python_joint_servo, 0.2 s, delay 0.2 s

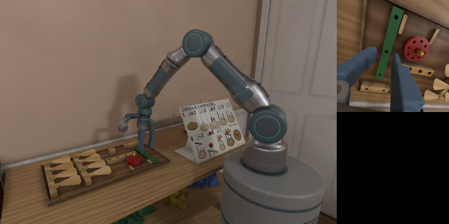R joints -30 39 101 10 38 17, 512 312 63, -1 11 -99, -10 99 11, 40. Torso joints 154. Base. Camera -388 686 507, 83 -49 -25, -51 -86 0
arm.servo_j([-0.529, 0.678, 1.757, 0.168, 0.664, 0.296])
arm.gripper.move(0.040)
torso.move(0.154)
base.move(0.000, 0.000, 0.000)

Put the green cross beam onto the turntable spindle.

arm.servo_j([-0.531, 0.677, 1.761, 0.174, 0.657, 0.296])
